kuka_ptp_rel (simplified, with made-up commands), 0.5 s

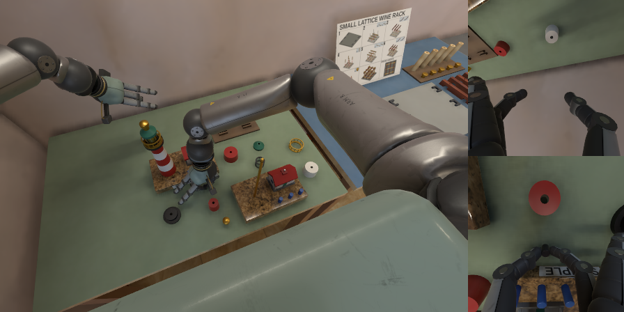R joints 76 18 -109 90 -63 -12 62, 466 -43 821, -1 6 -100, -16 99 6, 10, tips 0 -15 145, 23 101 131, 0 12 147, -23 100 132. L joints 90 29 -99 74 -49 -10 21, 763 117 1031, 51 -24 -83, 39 92 -3, 61, tips 0 40 145, 23 -98 133, 0 -39 147, -23 -95 135. Torso joints 824. Base. Head -21 57. Camera 122 -24 1537, 50 -19 -84, -36 -93 0

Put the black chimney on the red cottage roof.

R: PTP_REL {A1 1.07, A2 0.54, A3 0.85, A4 1.49, A5 -1.35, A6 0.44, A7 0.96}
R: GRIP(0.0)
R: SET_thumb({thumb_x 0.0, thumb_y 5.3, thumb_z -2.3})
R: SET_index({index_x 0.0, index_y -10.1, index_z 8.6})
R: SET_middle({middle_x 0.0, middle_y -6.2, middle_z -3.1})
R: SET_ring({ring_x 0.0, ring_y -10.8, ring_z 8.4})
L: GRIP(60.8)
